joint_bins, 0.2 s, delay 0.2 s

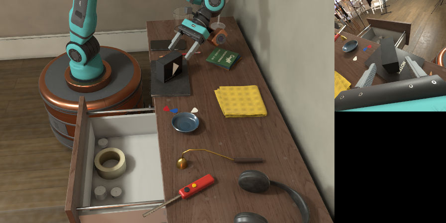R joints -59 12 102 -50 91 -59, 527 452 323, 51 -64 -58, -78 -63 0, 78. Camera 1617 304 1064, -72 6 -69, 10 100 -1

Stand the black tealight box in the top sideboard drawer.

132 128 133 124 122 131 174
